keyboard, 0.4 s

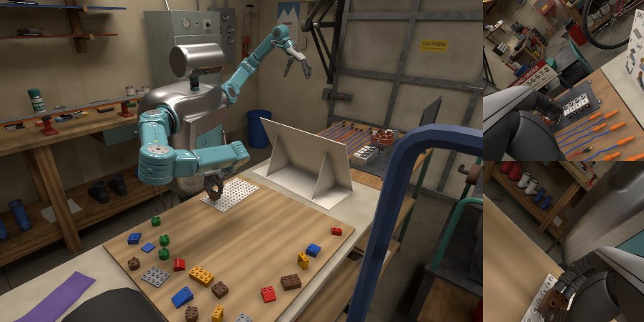R -99 593 901, 0 100 0, -74 0 67, 25, tips 15 27 124, 23 66 126, 6 67 125. L 278 250 1458, 0 100 0, -88 0 48, 96, tips 15 12 123, 21 -106 124, 4 -106 125. Base. Camera 657, 0 45 89, 100 -1 0

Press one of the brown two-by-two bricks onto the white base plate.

R> a1 f5 x15
